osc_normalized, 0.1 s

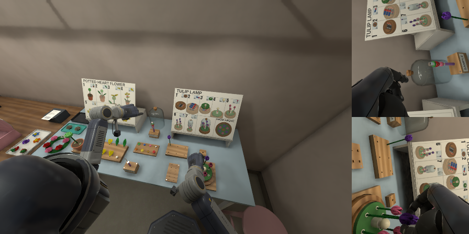R 392 -13 964, 38 -48 -79, 81 59 3, 9, tips 15 29 124, 16 63 126, 7 45 63, -10 43 56, -22 42 51. L 521 449 1055, 46 44 -77, -69 72 0, 72, tips 15 12 123, 16 -105 124, 6 -44 75, -10 -40 66, -22 -39 60. Base. Camera 110 28 1572, 67 22 -71, 32 -95 0

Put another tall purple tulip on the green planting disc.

[-0.001, 0.001, -0.027, 0.012, -0.016, 0.000, 1.00, 0.000, -0.037, 0.009, -0.005, 0.034, 0.011, 0.000, 0.000, 0.000, 0.000, 0.000, 0.000, 0.000, 0.000, 0.000, 0.000, 0.000, 0.000, 0.000, 0.000, 0.000, -0.50, 0.000, 0.000, 0.000, 0.000, 0.000, 0.000, 0.000, 0.000, 0.000, 0.000, 0.000, 0.000, 0.000, 0.000, 0.000, 0.000, 0.000, 0.000]
